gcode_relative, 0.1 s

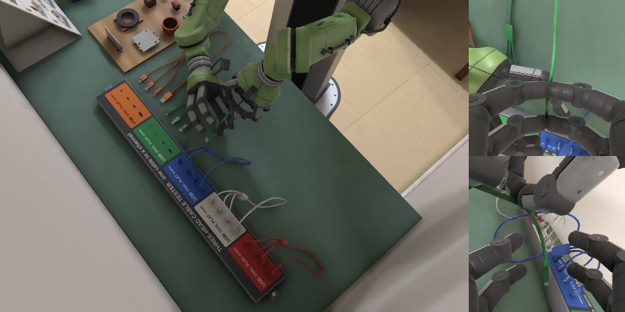R 514 62 82, 61 79 1, 58 -46 67, 43, tips 18 -30 147, 18 29 147, -18 29 146, -18 -30 146. L 445 76 107, 15 -29 -94, 9 96 -28, 0, tips 18 7 132, 18 -5 132, -18 -7 132, -18 7 132. Base. Camera 856 308 980, -32 -17 -93, -61 79 6

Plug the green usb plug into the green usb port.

T1 G91 G1 X0.3 Y0.9 Z-0.2 A0.0 B0.0 C0.0 S43.6
